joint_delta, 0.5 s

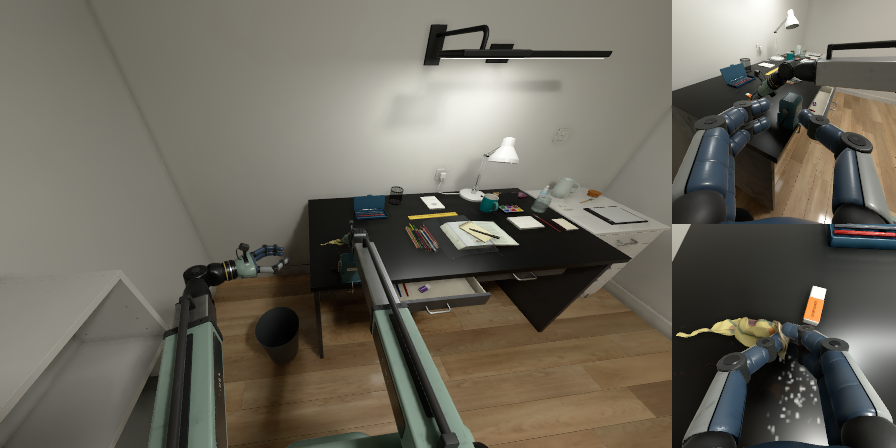R joints 1 81 272 2 -35 82, 911 -176 784, 72 1 -69, 7 -100 6, 0, tips 0 -7 146, 12 6 148, -12 5 147. L joints 19 88 56 80 -82 -1, 608 111 997, 44 -88 -17, -89 -45 0, 30, tips 0 24 146, 12 -23 146, -12 -23 146. Torso joints 549. Camera 47 -10 1535, 80 -9 -60, -11 -99 0

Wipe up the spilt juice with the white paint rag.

R517503498516477476500t500512494i500490495m500491496 L500500500500500500501t500501500i500500500m500500500
